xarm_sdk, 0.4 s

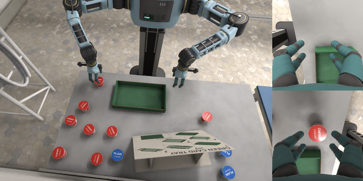R 470 -338 952, 0 0 -100, -100 -1 0, 64, tips 18 -40 131, 19 40 131, -19 40 131, -19 -40 131. L 461 176 976, 0 0 -100, 100 0 0, 63, tips 19 40 131, 19 -39 131, -19 -40 131, -19 39 131. Base. Camera 1021 -24 1799, -49 -5 -87, -11 99 1
right.set_servo_cartesian([470.1, -338.4, 952.1, 179.9, 0.0, -89.4])
right.set_gripper_position(487)
right.move_thumb(18.4, -40.0, 131.2)
right.move_index(18.6, 40.1, 131.4)
right.move_middle(-18.6, 39.5, 131.2)
right.move_ring(-18.6, -39.6, 131.3)
left.set_servo_cartesian([461.0, 176.1, 975.9, -179.8, 0.2, 89.9])
left.set_gripper_position(477)
left.move_thumb(18.7, 39.6, 131.0)
left.move_index(18.6, -39.3, 131.4)
left.move_middle(-18.6, -39.8, 131.3)
left.move_ring(-18.6, 39.4, 131.1)
base.move(0.0, 0.0, 0.0)

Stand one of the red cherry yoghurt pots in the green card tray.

right.set_servo_cartesian([470.1, -337.9, 921.6, 179.9, 0.0, -89.4])
right.set_gripper_position(478)
right.move_thumb(18.4, -38.1, 131.2)
right.move_index(18.6, 38.3, 131.5)
right.move_middle(-18.6, 38.2, 131.2)
right.move_ring(-18.6, -37.8, 131.3)
left.set_servo_cartesian([460.9, 176.1, 976.1, -179.8, 0.1, 89.9])
left.set_gripper_position(485)
left.move_thumb(18.7, 40.5, 130.9)
left.move_index(18.6, -39.4, 131.3)
left.move_middle(-18.6, -40.4, 131.2)
base.move(-0.1, 0.0, 0.0)
